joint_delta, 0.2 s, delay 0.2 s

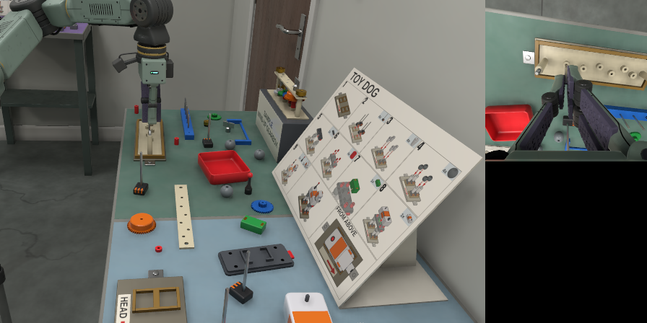R joints -99 105 70 121 66 98 129, 537 215 90, 0 0 -100, -41 91 0, 3. Torso joints 543. Base. Camera 814 -733 497, -5 89 -46, 99 10 10

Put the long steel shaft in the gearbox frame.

R501490516507517490499497
